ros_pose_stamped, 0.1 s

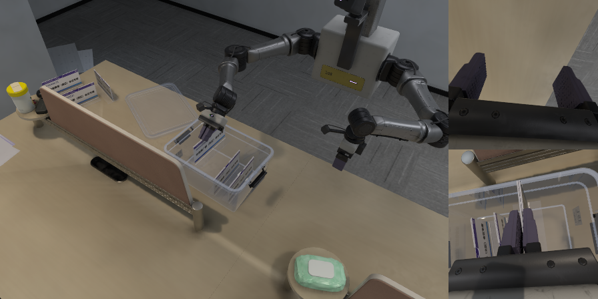R 791 -273 989, 76 -2 -64, -3 -100 0, 5. L 579 211 992, 6 -7 -100, -100 1 -7, 94. Base. Camera 1552 363 1940, -57 -40 -72, -58 81 1
right_pose: {position: {x: 0.7909, y: -0.2732, z: 0.9887}, orientation: {x: 0.907, y: -0.011, z: 0.422, w: 0.007}}
right_gripper: {position: 0.0048}
left_pose: {position: {x: 0.5791, y: 0.2108, z: 0.9923}, orientation: {x: 0.702, y: -0.710, z: 0.047, w: 0.001}}
left_gripper: {position: 0.0940}
base: {forward: 0.0000, left: 0.0000, turn_left: 0.000}

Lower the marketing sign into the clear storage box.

right_pose: {position: {x: 0.7910, y: -0.2734, z: 0.9447}, orientation: {x: 0.907, y: -0.011, z: 0.421, w: 0.006}}
right_gripper: {position: 0.0004}
left_pose: {position: {x: 0.5792, y: 0.2107, z: 0.9923}, orientation: {x: 0.702, y: -0.710, z: 0.047, w: 0.001}}
base: {forward: 0.0000, left: -0.0001, turn_left: 0.000}
